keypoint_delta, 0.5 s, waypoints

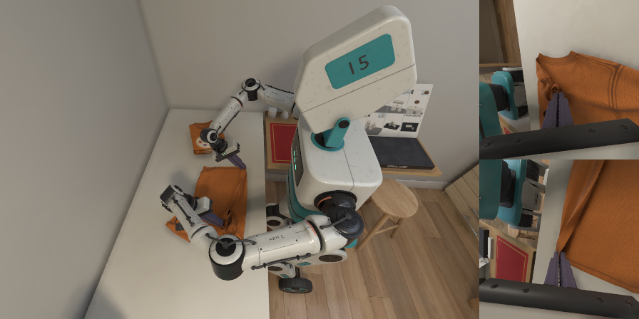R 28 866 680, 57 82 0, -82 57 -1, 3. L -71 860 380, 57 82 0, -82 57 -6, 2. Base. Camera 1675, 1 77 64, 100 -1 0

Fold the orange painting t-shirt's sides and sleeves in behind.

R496496500534476501468522501 L496496500467522498533476502 B500500500
